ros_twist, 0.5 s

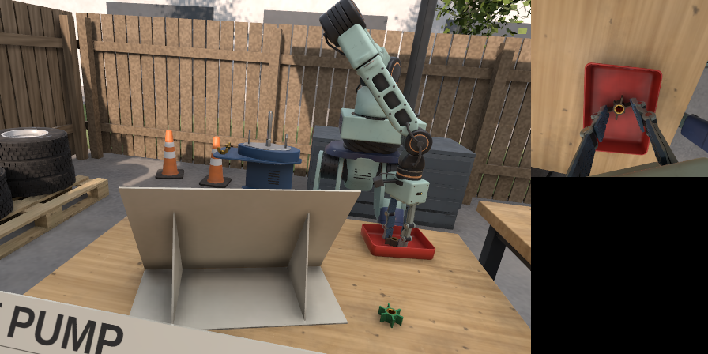R 373 70 29, 0 1 -100, -86 -50 -1, 49. Base. Camera 1276 -177 479, -93 -14 -33, -17 98 7

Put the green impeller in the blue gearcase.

twist: {linear: {x: 0.000, y: 0.000, z: 0.029}, angular: {x: -0.01, y: 0.01, z: 0.00}}
gripper: {position: 0.060}
cmd_vel: {linear: {x: 0.000, y: 0.000}, angular: {z: 0.000}}
